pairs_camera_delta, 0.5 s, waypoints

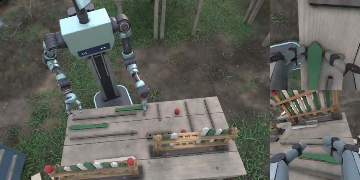R -419 164 1291, 40 91 -7, -91 41 11, 38, tips 0 -28 145, 12 27 146, -12 26 146. L 79 136 1485, 9 55 83, 7 83 -56, 47, tips 0 32 145, 12 -31 147, -12 -32 146. Base. Camera 1323, -8 -56 -82

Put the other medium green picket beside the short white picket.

R: position x=+0 y=+0 z=+0 thumb thumb_x=+0 thumb_y=+1 thumb_z=+0 index index_x=+0 index_y=+0 index_z=+0 middle middle_x=+0 middle_y=+0 middle_z=+0 | L: position x=+0 y=+1 z=+2 grip=-32 thumb thumb_x=+0 thumb_y=-24 thumb_z=-6 index index_x=+0 index_y=+20 index_z=-4 middle middle_x=+0 middle_y=+19 middle_z=-3 | base forward=+0 left=+0 turn_left=+0.0
